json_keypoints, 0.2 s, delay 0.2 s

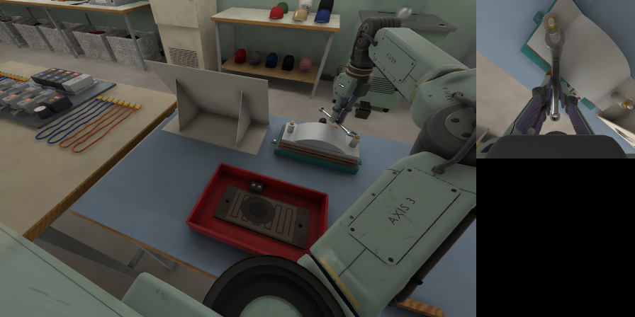R 855 -66 969, 0 0 -100, -71 70 0, 13. Base. Head 24 48. Camera 228 32 1342, 61 27 -74, 41 -91 0
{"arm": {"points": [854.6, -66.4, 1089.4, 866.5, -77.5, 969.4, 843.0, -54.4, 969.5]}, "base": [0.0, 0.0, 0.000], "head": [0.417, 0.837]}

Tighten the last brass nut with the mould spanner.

{"arm": {"points": [852.8, -35.9, 1109.2, 860.1, -42.4, 989.2, 845.8, -28.4, 989.3]}, "base": [-0.1, -0.1, 0.000]}
